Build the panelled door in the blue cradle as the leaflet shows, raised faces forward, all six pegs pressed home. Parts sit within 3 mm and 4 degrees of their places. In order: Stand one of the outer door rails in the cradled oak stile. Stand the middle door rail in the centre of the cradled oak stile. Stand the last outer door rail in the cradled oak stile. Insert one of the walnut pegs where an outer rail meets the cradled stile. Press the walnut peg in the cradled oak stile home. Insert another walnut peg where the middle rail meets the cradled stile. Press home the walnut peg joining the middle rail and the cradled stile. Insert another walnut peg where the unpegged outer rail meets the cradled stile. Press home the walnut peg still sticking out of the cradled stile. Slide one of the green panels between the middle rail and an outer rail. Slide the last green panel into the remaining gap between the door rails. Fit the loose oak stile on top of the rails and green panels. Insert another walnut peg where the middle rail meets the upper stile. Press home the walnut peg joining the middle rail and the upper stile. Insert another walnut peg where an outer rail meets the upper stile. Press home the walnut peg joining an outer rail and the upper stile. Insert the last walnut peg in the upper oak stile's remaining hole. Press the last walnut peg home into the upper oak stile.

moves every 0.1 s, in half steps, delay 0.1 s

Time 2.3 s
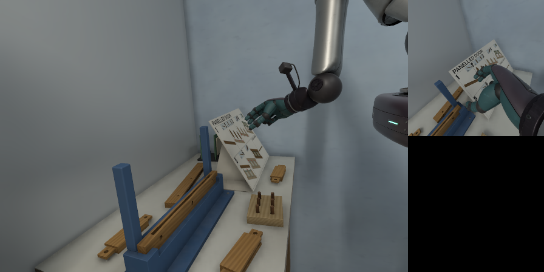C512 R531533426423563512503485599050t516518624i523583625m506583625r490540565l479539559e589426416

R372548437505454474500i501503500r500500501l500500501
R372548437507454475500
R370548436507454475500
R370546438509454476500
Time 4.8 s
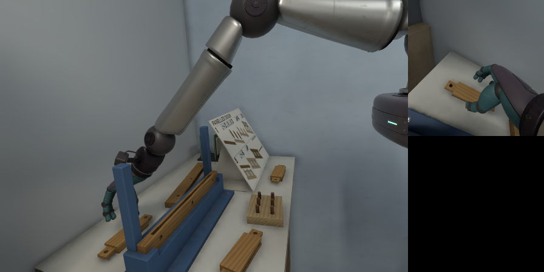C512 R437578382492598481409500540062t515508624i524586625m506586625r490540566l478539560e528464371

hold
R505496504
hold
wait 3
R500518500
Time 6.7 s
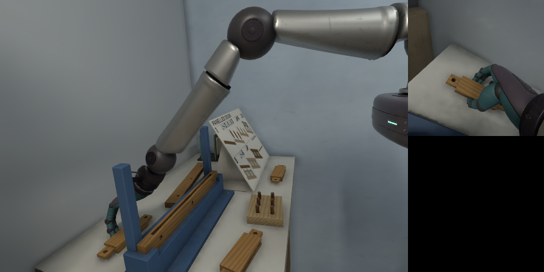C512 R437590381492598481409501541043t515517625i524575625m506575625r490540566l478539560e526475371

Rt500499500i499500500m500495500
Rt501519496i499492498m500492497r500500499l500500499
Rt503539487i498482495m500484493r500500497l501500497
Rt506552477i498475492m499477490
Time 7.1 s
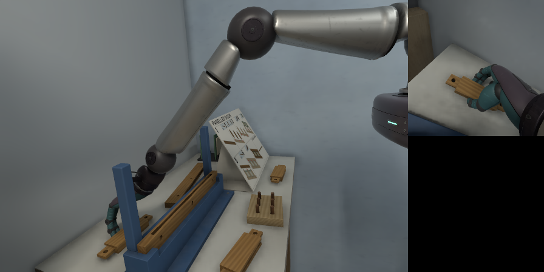C512 R437590381492598481409501541039t515519624i524573625m506572625r490540565l479539559e526475371

Rt506550477i497475492r500500497l501501497
Rt506550477i497473492m499475490r500500497l501500497
Rr500500497l500500498
Rr500500497l500500498
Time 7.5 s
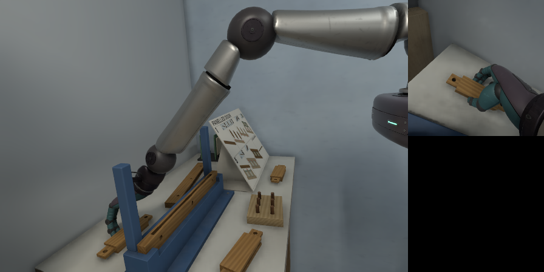C512 R437590381492598481409501541037t515520624i524573625m506572625r490540561l479539555e526475371

hold
Ri497472491r500501497l500501498
hold
R504494501
R504476501t506550476i496473491r500501499l500501498
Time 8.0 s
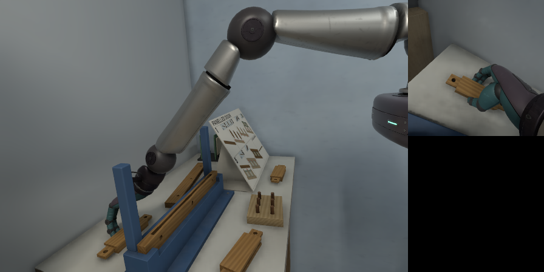C512 R437590381492598481409501541037t515520624i525573625m506572625r490541558l479540553e526475371

R506450502
R515420501
R527396502r499501499
R540380502
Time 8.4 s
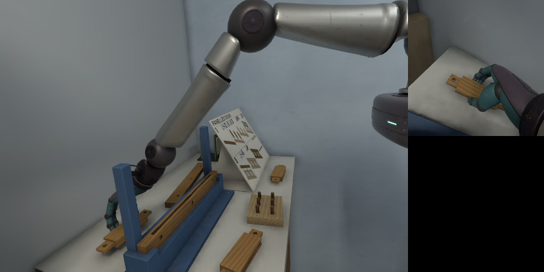C512 R438583381492598481409500541037t515520624i524573625m506572625r490541557l478541551e528466371

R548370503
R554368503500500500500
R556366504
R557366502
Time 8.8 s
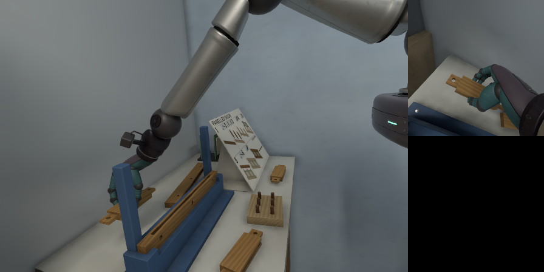C512 R444563382491598481409500542037t515520624i524573625m506572625r490542556l478541551e536446371

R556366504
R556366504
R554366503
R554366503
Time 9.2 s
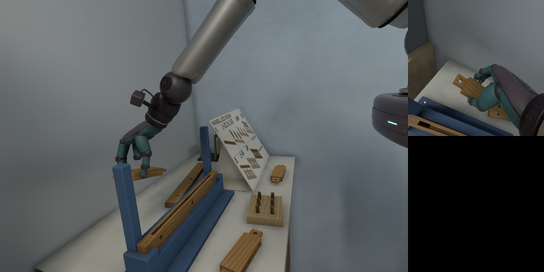C512 R453543382491598481409500542037t515521624i524572625m506573625r490542556l478541551e547429369

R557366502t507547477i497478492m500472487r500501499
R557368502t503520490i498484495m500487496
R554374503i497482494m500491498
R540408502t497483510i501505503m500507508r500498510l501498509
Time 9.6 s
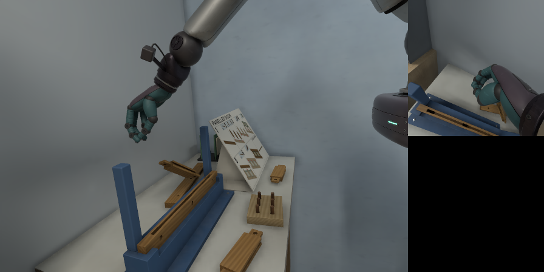C512 R460524382491598481409500542000t518553614i523558622m507550617r490543556l478541551e557418365

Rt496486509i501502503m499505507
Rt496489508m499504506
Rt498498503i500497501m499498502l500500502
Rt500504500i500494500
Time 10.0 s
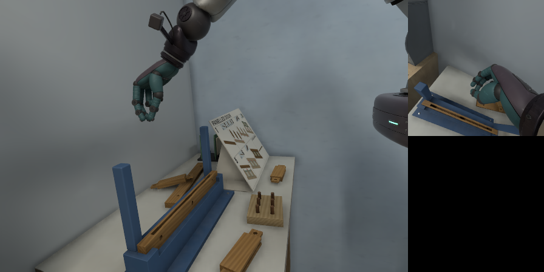C512 R465513383492598481409500542002t515540625i524559626m506554625r490541565l479539559e565413363

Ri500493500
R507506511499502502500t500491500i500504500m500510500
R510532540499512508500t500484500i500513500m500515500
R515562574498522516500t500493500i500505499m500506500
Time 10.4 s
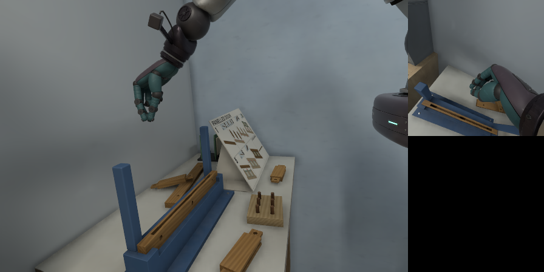C512 R465513383491598481409500542000t515541625i524555626m506554626r490541566l479539560e565413363

R519584597500532522500t500487500i500512500m500512500
R520594604504536523500t500494500i500505500m500505500
R519592597507542520500t500483500i500516500m500517500
R513590589508544518500t500482500i500517500m500518500
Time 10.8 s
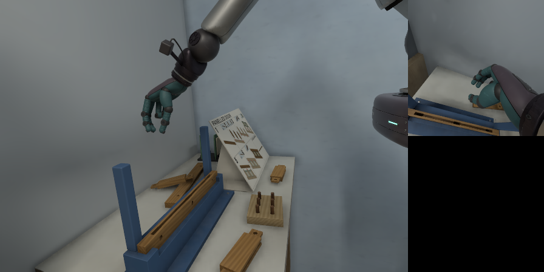C512 R466526397478596484417491556029t515525625i524569626m506569626r490541566l479539560e561418377

R507584582512546513500
R502582578512548509500
R496576578511548504500
R494572579511550500500e416574438
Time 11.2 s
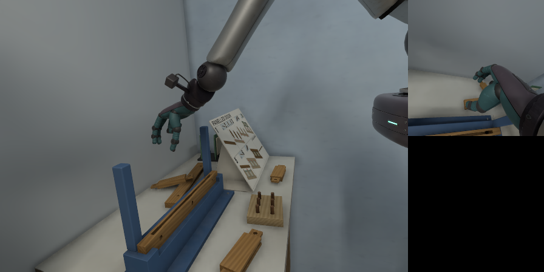C512 R467540411469595496435482574062t515508625i524585626m506586626r490541566l479539560e551427376

R491566584510548497500e415584425
R490562588507548494500e420592425
R487556589505544493500e434588464
R487554591501542492500e454580519
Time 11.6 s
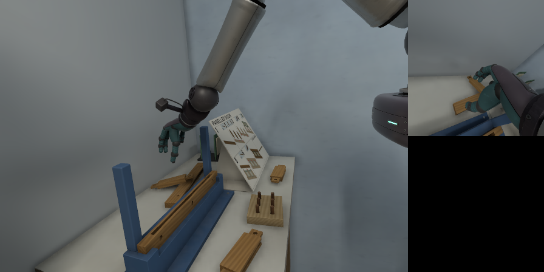C512 R466549423471595506453480586063t515507625i524585626m506586626r490541566l479539560e541436368

R488552598498542489500
R493554609493544485500
R493552613490544481500
R495550614487544478500
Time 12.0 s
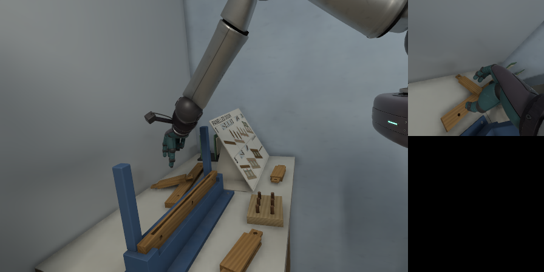C512 R463559440480597513476482595063t515507625i524585626m506586626r490541566l479539560e535451380

R497546610485542477500
R498544602485542477500
R502554580486534482500
R502568550
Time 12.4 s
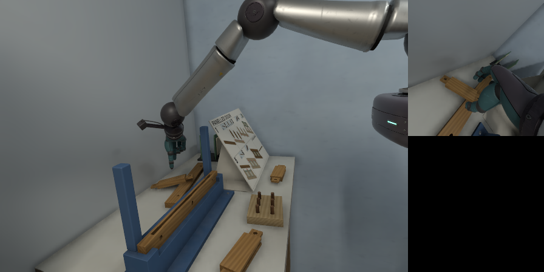C512 R463566456493599509494490599063t515507625i524585626m506586626r490541566l479539560e536464394

R503562525495512496500
R503540510
R503516503500502500500
R502502501
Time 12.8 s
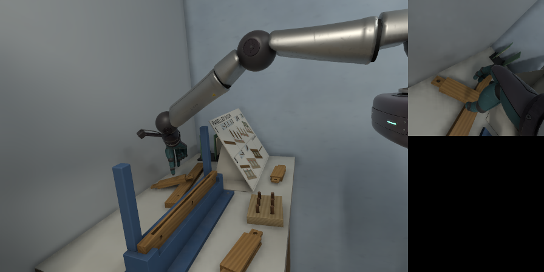C512 R463575462499600505504495600063t515507625i524585626m506586626r490541566l479539560e535480399

hold
hold
hold
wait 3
R501498498
